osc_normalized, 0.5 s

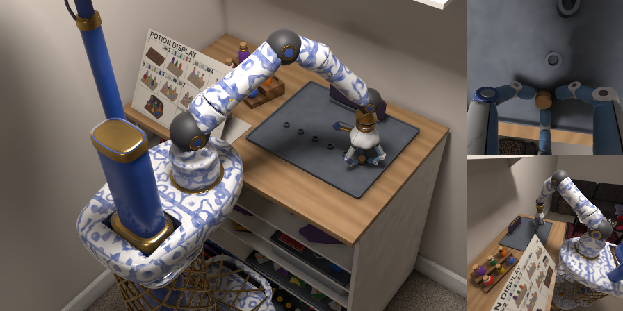R 494 -301 17, 1 0 -100, 95 -31 1, 35, tips 0 -26 132, 22 13 133, -22 13 132. Base. Camera -722 -920 1409, 50 49 -71, 64 -76 -7

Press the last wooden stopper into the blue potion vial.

[0.000, 0.000, 0.004, 0.000, 0.000, 0.000, 0.66, 0.000, 0.037, 0.000, -0.026, -0.020, -0.001, 0.021, -0.016, 0.002, 0.000, 0.000, 0.000]
